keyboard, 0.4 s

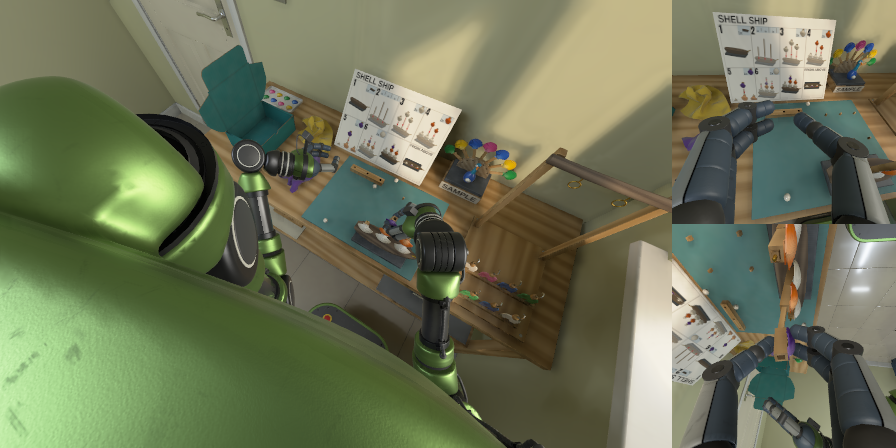R 161 598 303, -31 85 43, -56 20 -81, 14, tips 0 -16 145, 12 15 147, -12 15 147. L -17 541 486, 61 46 65, 73 0 -68, 21, tips 0 20 145, 12 -19 147, -12 -18 147. Base. Camera 1605, 0 90 44, 100 0 0

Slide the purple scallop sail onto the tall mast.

R> a1 f5 w5 k8 l2 x13
